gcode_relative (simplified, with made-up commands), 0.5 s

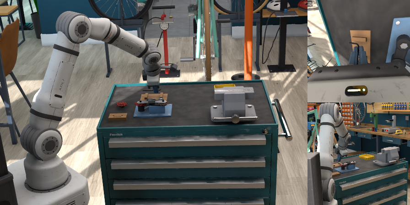R 652 77 48, 36 34 -87, -62 -61 -49, 3. Base. Camera -640 -1465 856, 58 71 -40, 75 -66 -6

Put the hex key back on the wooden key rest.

G91 G1 X3.1 Y1.0 Z-24.0 A0.0 B0.0 C-0.5 S0.0
